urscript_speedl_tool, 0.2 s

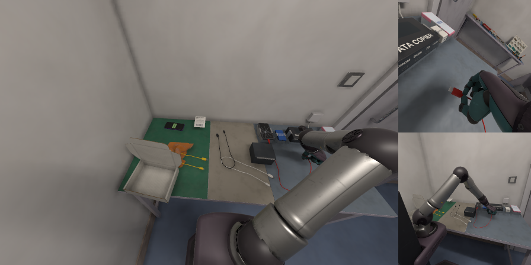R 628 671 410, 3 100 3, 99 -2 -13, 0, tips 18 37 106, 20 52 108, 7 43 71, -10 40 63, -22 39 57. Base. Camera 729, 0 73 68, 100 0 0

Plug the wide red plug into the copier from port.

speedl(in_tool([0.087, -0.004, 0.032, 0.00, 0.00, 0.05]), a=5)
rq_move(255)
set_thumb([0.000, 0.000, 0.000])
set_index([0.000, 0.000, 0.000])
set_middle([0.000, 0.000, 0.000])
set_ring([0.000, 0.000, 0.000])
set_little([0.000, 0.000, 0.000])
set_base([0.000, 0.000, 0.00])
